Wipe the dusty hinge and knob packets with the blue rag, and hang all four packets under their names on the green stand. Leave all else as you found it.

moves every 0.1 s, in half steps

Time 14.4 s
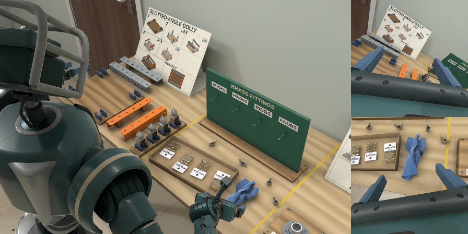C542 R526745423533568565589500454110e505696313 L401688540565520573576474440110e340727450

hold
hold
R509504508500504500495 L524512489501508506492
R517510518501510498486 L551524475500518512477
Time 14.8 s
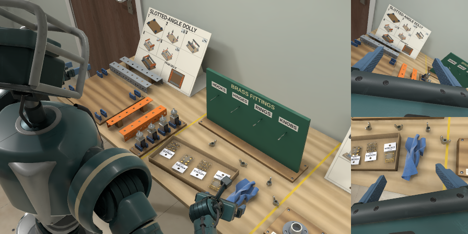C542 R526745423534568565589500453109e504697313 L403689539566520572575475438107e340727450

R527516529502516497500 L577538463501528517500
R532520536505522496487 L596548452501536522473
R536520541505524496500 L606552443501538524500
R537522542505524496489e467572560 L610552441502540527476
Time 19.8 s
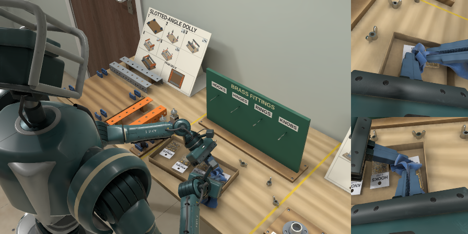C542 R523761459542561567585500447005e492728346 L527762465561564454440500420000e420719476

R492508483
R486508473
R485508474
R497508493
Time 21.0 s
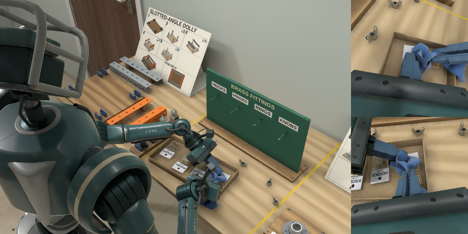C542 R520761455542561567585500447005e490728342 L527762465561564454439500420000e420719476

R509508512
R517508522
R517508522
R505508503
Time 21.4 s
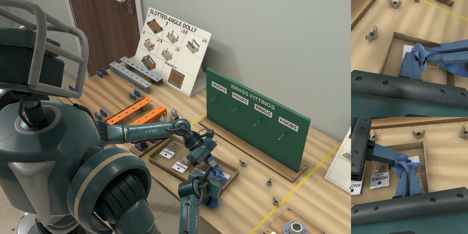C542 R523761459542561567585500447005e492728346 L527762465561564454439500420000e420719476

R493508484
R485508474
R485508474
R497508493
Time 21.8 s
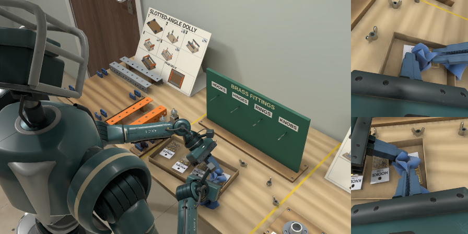C542 R520761455542561567585500447005e491728342 L527762465561564454439500420000e420719476

R511508512
R518508523
R517508522e503506525
R505508503
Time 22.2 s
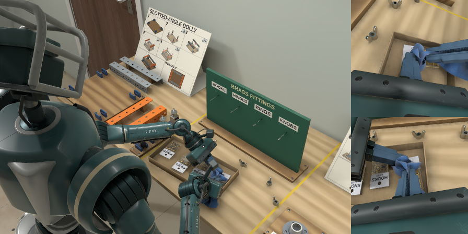C542 R523761459542561567585500447005e492728346 L527762465561564454439500420000e420719476

R492508483
R485508474
R485508474
R497508493
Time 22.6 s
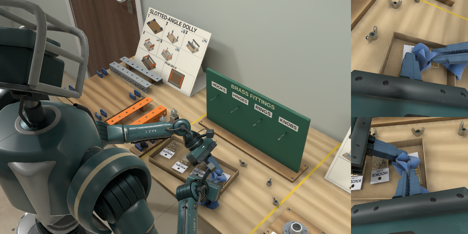C542 R520761455542561567585500447005e490728342 L527762465561564454439500420000e420719476

R510508514
R517508522
R517508522
R505508503
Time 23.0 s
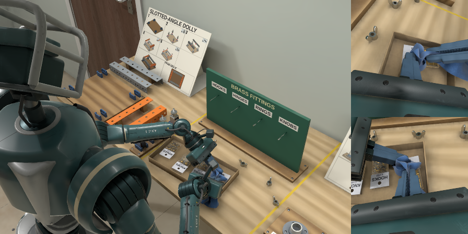C542 R523761459542561567585500447005e492728346 L527762465561564454440500420000e420719476

R492508483
R485508474
R485506474
R490496482e491500485
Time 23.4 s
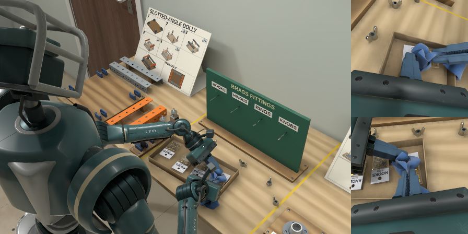C542 R520761455542561567585500447005e491727342 L527762465561564454439500420000e420719476

R496486491 L496502502
R499478497 L489482507
R502472501 L480458513
R500468504 L458448521509508496500e458510526
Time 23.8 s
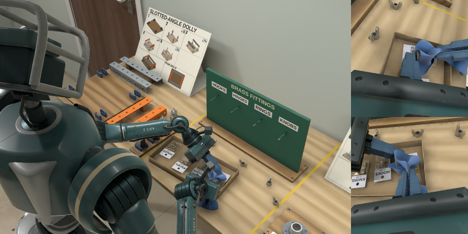C542 R520757454542562567585500447005e492727341 L525758466561564454440500420000e417719479

R495468511500496500500 L437452525518520494500e444512533
R482478536500486500500 L421470524525528490500
R465488563500476500500 L414488522531534489500
R457496580500470500500 L412498520533538488500
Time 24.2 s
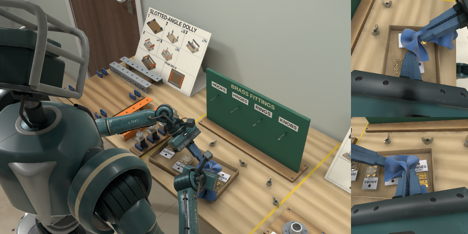C542 R516752461535561571589500455005e496727347 L509751471557569456427518434000e403722487

R454500582499468502500 L412498520533538488500
R454502582499468502500e546482566 L412498520533538488500
R455502580500466500500e556470568 L416502518533536488500
R456502578502466501500e557464571 L434518511528530489500
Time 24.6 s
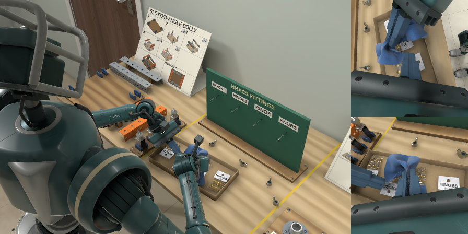C542 R506752479518562577598499478005e505724362 L490750476553574459416540463000e387720494

R458506575502470501500e555458574 L458534502520522494500
R468524555500478500500e540464560 L485538498511512497500
R482540533499486502500e521478539 L503538495
R492546514499492502500e509488520 L511536490500502500500
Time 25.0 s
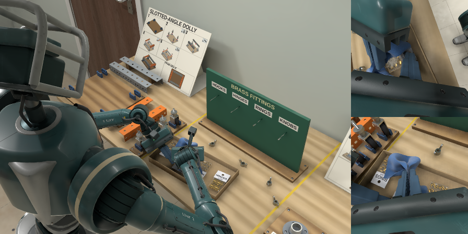C542 R499756492504562578600499495005e513717375 L485758476551577461414545476000e382721494

R496540502e500498507 L510534492
R498526499e497502501 L505520496
hold
hold
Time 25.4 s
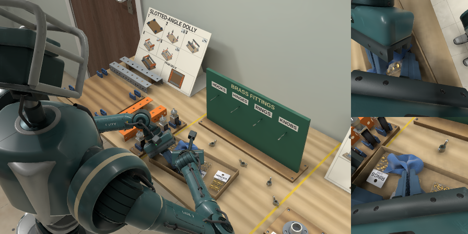C542 R499761493503561579600499496005e513717376 L487762475551576461414546477000e383722492

hold
L500504500
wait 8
R492510486
R484508473
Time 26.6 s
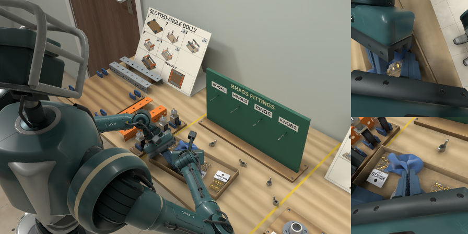C542 R498761492503561579600499496005e513717375 L487762475551576461414546477000e383722492

R480508468 L500504500
R484508473
R497508493
R510508511
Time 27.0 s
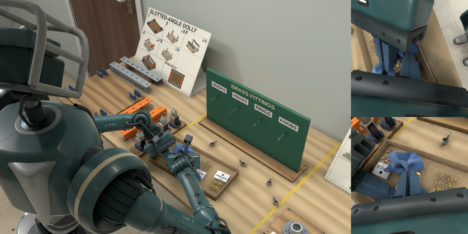C542 R495761488503561579600500496005e513718372 L487762475551576461414546477000e383722492

R518508521
R518508521
R507508504
R493508484
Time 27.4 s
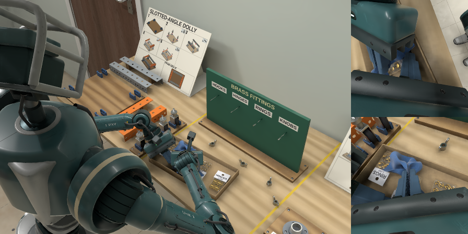C542 R498761491503561579600500497005e514717375 L487762475551576461414546477000e383722492

R484508473
R485508474
R497508493
R511508512
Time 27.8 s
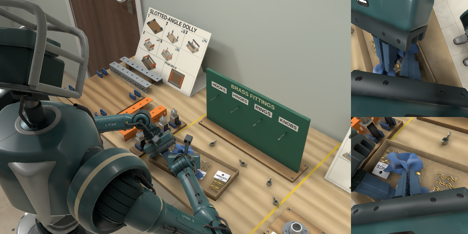C542 R495761488503561579600500496005e513718372 L487762474551576461414546477000e383722492

R518508521
R518508521
R505508503
R493508484e491512485
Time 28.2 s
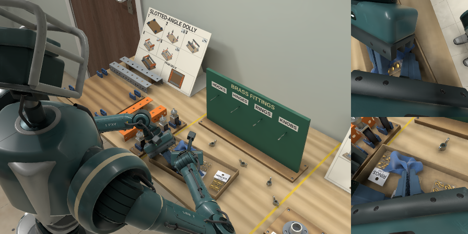C542 R498761491503561579600500497005e514716375 L487762474551576461414546477000e383722492

R484508473e487514475
R485508474
R498508492
R511508512
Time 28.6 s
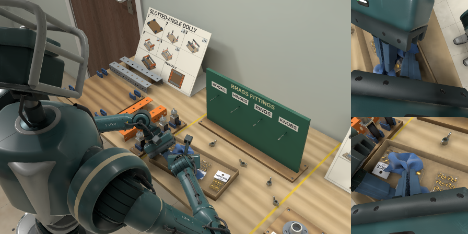C542 R495761488503561579600500497005e512718371 L487762474551576461414546477000e383722492

R518508523
R518508521
R506508501
R492508483
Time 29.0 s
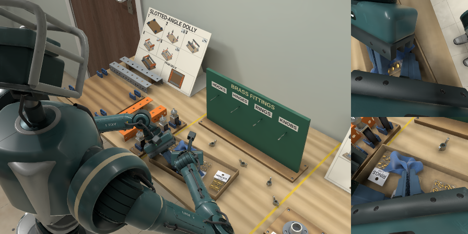C542 R498761491503561579600500497005e513717375 L487762474551576461414546477000e383722492

R483508475
R484508476
R498508492
R510508511
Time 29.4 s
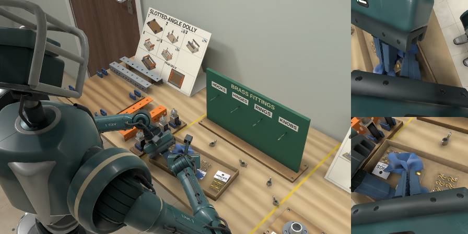C542 R495761488503561579600500496005e513718372 L487762474551576461414546477000e383722492

R518508521
R518508521
R507508504
R493508484
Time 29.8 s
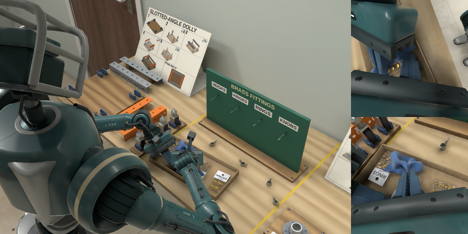C542 R498761491503561579600500497005e514717375 L487762474551576461414546477000e383722492

R484508473
R485508474
R497508493
R511508512
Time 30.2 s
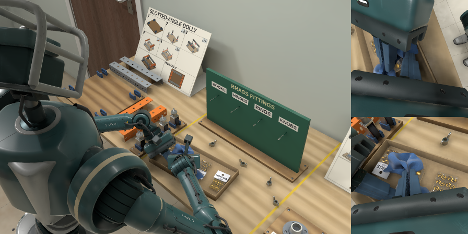C542 R495761488503561579600500496005e513717372 L487762474551576461414546477000e383722492

R518508521
R520508522e500500519
R513508513
hold
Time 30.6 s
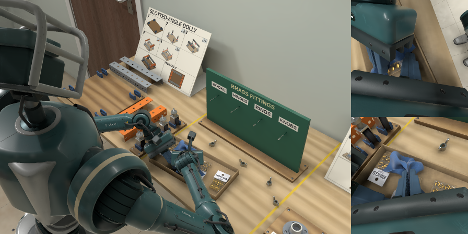C542 R498761492503561579600500497005e513717375 L487762474552576461414546477000e383722492

R504508500
hold
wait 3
R504504498
R501484494
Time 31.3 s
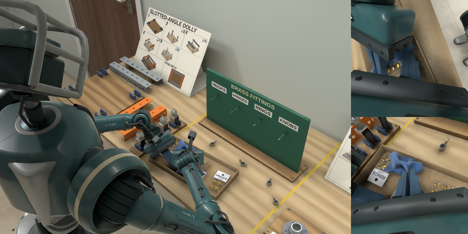C542 R498760492503562579600500497005e514717375 L487762474552576461414546477000e383722492

R502460489
R501436487
R500426481
R504422479500502500500
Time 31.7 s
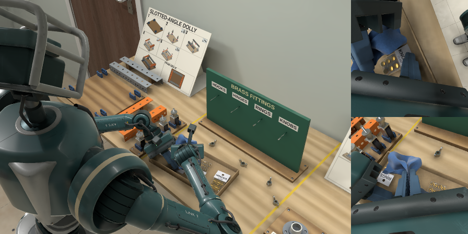C542 R499749489503562578600500496005e518713373 L487762475551577461414545477000e383723492

R509428475500506500500
R533456459500516500500e507492462
R556486441500528500500 L500496500
R567508431500536500500 L500478500
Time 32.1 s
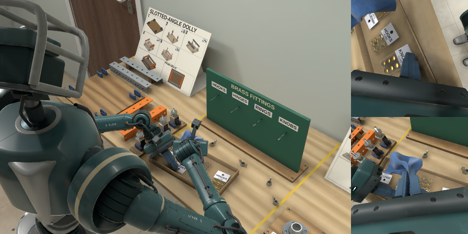C542 R505739480512562577599500484005e521710365 L487762475551577461414545477000e383722492

R569516430500538500500 L497452505497496501514
R570518433500536500500 L483426520493490500512e481488516
R571518431501536498500 L467410534486482500524e466484521
R569520430501538498500 L456406544480478502500e455478526
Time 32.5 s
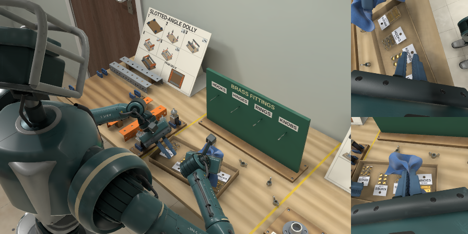C542 R520742464533562571591500458005e519710351 L483748479554575461416544468017e379720496

R569520430500538500500 L453406549479476503523e453476527
R569518430498536499500 L448416553477474502500
R567520431498536499500 L446430553476472501521
R561530439500534500500 L445446555476472501500
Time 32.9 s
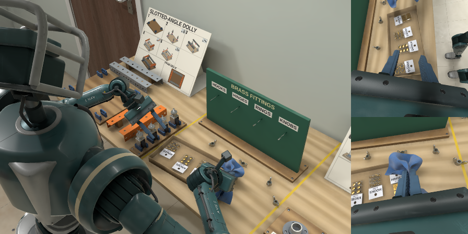C542 R535746449551562560576500435005e517708342 L472730490560569460424535445049e368714501

R554544451500528500500 L446456556477472502522
R537554474498516499500 L446466556477472502500
R520556494 L446472556477472502522
R508552505500502500500 L445476558476472501500e444482491
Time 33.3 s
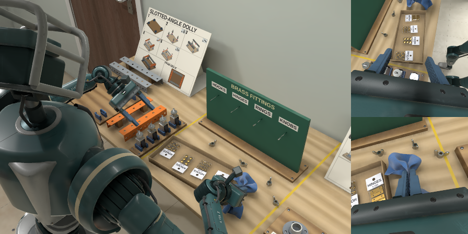C542 R544757443559562552567500425005e514710340 L460721502567564462437522426079e354709501

R506544506 L445476558476470501522e446482488
R502526504 L443476557477470502500e448478489
R500510500 L445476555479472503515
L454480547480478502500
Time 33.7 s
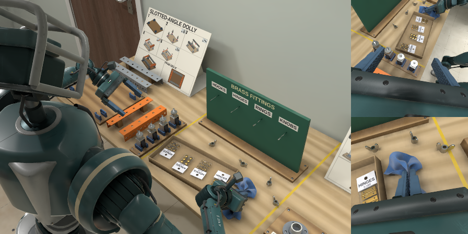C542 R544763444559562552566500425005e513713341 L448716514574559467455507411110e343704499

L465486537485482502500
L480494521492490502500
L494498506
hold
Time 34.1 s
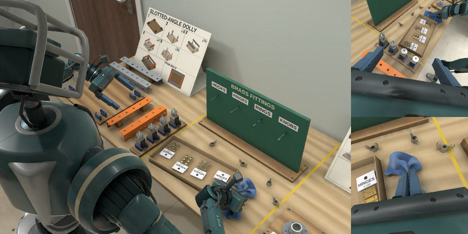C542 R544763444559562552566500425005e513713341 L443714519576557469462500407110e339702498

hold
R500500500500500500535
hold
hold
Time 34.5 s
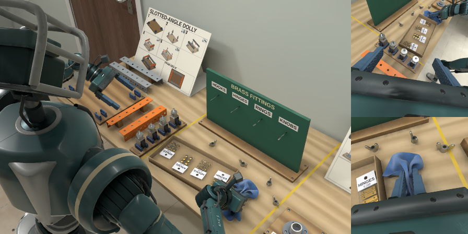C542 R544763444559562552566500425020e513713341 L443714519576557469462500407110e339702498

hold
hold
hold
R500496500500500500505
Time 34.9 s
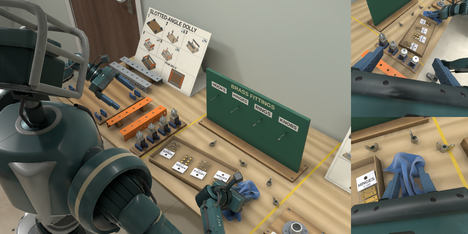C542 R544763444559562552566500425040e513713341 L443714519576557469462500407110e339702498

R498474499
R495450497502502501512
R487434502508512510500
R479434508515524521500
